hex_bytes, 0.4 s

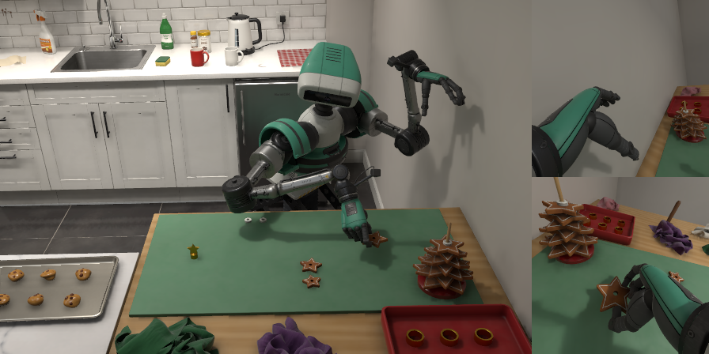R 284 1033 1442, 42 90 -6, -15 0 -99, 26, tips 17 18 107, 17 74 108, 6 44 65, -10 41 57, -21 40 52. L 515 702 1675, 9 77 -63, -64 53 55, 96, tips 15 12 123, 21 -106 124, 4 -106 125, -12 -107 122, -28 -104 102. Base. Camera 1093, -1 49 87, 100 3 0

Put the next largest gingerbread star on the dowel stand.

C34A2857A7467FD99EE377FD7D680E7F482180F8008077ED80280D7F37FA80E7FA800800800800800800000800800800800800800800800800800800800800800800800800800
